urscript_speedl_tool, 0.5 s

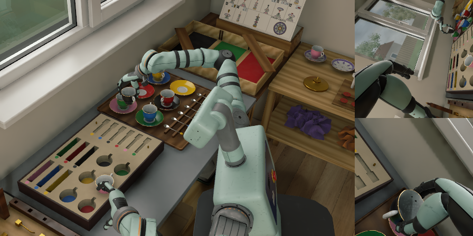R -120 1118 1482, 1 100 1, -94 0 35, 53, tips 13 6 105, 20 72 105, 5 71 105. L -123 930 742, -54 77 34, 18 50 -85, 81, tips 13 10 103, 18 -89 104, 3 -90 105. Camera 1259, 4 64 77, 100 -7 0

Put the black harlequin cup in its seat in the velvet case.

speedl(in_tool([0.146, -0.014, -0.007, -0.01, 0.00, -1.09]), a=5) # right
rq_move(134) # right
set_thumb([0.000, 0.000, 0.000]) # right
set_index([0.000, 0.000, 0.000]) # right
set_middle([0.000, 0.000, 0.000]) # right
speedl(in_tool([0.000, 0.000, 0.000, 0.00, 0.00, 0.00]), a=5) # left
rq_move(0) # left
set_thumb([0.000, 0.000, 0.000]) # left
set_index([0.000, 0.000, 0.000]) # left
set_middle([0.000, 0.000, 0.000]) # left
